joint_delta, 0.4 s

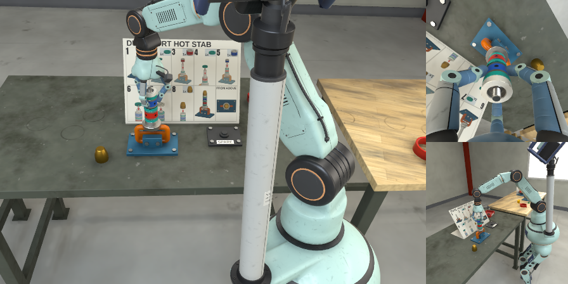R joints -21 28 81 -3 64 -56, 516 195 191, 0 0 -100, 21 98 0, 34, tips 0 -25 146, 22 13 146, -22 12 146. Torso joints 287. Base. Camera -403 528 849, 65 -40 -65, -49 -87 6

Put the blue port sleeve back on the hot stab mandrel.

R500501502500497500502t500498500i502501500m498501500 B500500500
